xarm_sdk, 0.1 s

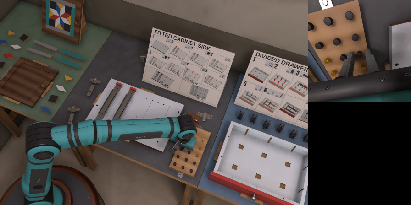R 355 -669 32, 0 0 -100, 20 98 0, 26. Camera -249 -678 1425, 51 11 -85, 21 -98 -1
arm.set_servo_cartesian([355.4, -669.4, 32.0, 179.9, -0.2, 168.3])
arm.set_gripper_position(203)

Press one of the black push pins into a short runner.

arm.set_servo_cartesian([355.6, -669.6, 31.4, 179.9, -0.2, 168.4])
arm.set_gripper_position(2)
